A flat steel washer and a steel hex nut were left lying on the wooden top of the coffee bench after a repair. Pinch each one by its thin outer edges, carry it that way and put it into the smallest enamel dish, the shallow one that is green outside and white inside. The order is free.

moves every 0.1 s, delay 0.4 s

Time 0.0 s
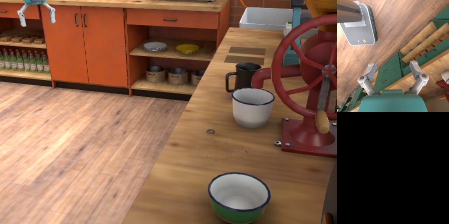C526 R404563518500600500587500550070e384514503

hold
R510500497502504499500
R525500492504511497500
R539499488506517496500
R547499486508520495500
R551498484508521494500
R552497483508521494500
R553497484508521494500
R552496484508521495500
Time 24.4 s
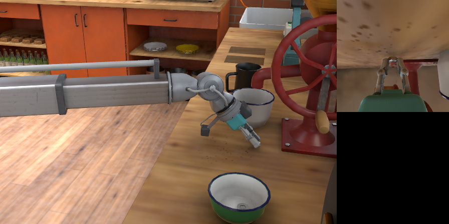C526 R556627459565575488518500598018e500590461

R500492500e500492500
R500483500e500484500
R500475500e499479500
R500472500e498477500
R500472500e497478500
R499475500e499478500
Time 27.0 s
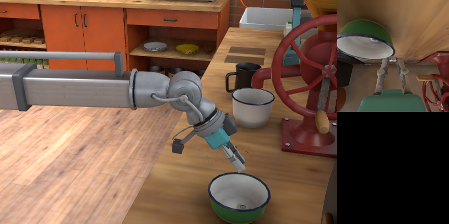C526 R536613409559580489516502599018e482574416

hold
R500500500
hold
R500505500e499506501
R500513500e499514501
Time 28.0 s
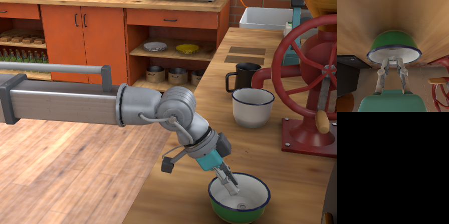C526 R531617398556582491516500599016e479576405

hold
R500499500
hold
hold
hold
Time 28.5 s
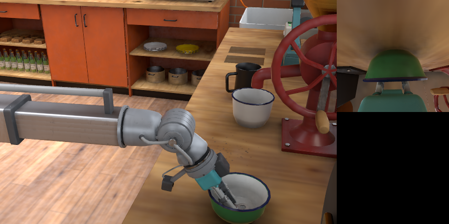C526 R531628398557582491516500599016e478587405

R500499500500500500510
R500499500500500500509
hold
hold
hold
hold
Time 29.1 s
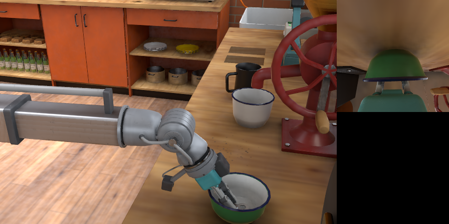C526 R531627398557582491516500599017e479587405

R500498500
R500491500e500492501
R500483500e500483501
R500476500e499479501
R500474500e498478501
R499476500e499478501
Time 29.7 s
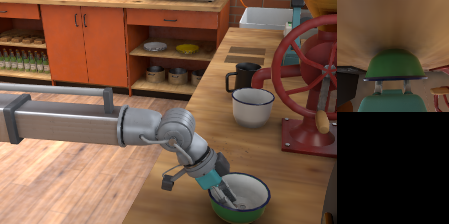C526 R531627398557582491516500599025e479587405

R500482500e500482500
R500491500e501491500
hold
hold
hold
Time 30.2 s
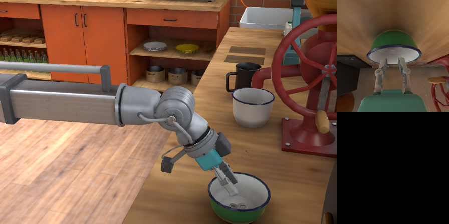C526 R531615398557582491516500599025e478576405

hold
R489499502500500499540
R476498504499500498540
R466497506499500498540
R463498507500500498539
R461499507
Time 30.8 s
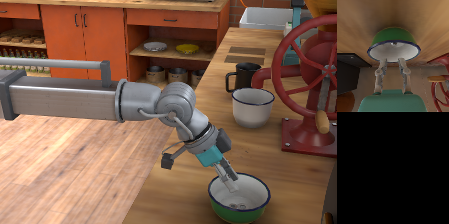C526 R531614398557582491516500599025e478574405

R462499506500500499500
R470499505
R479500504
R490500502
R497500501
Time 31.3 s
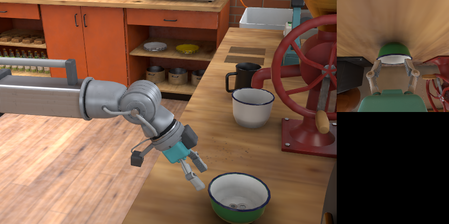C526 R513613400559580491516500599054e460574408

R500500500
hold
hold
hold
hold
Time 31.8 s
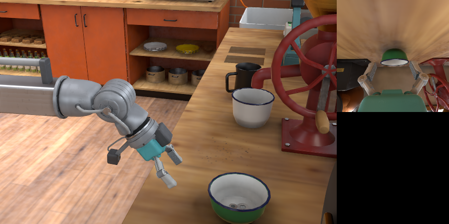C526 R504613402560580491516500599070e450574410

hold
hold
hold
hold
hold
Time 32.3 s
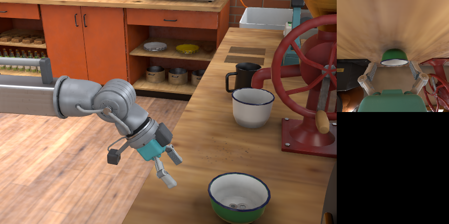C526 R504613402560580491516500599070e450574410

hold
hold
hold
hold
hold
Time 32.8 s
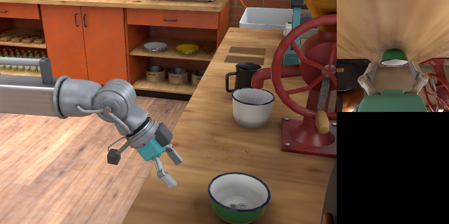C526 R504613402560580491516500599070e450574410

done
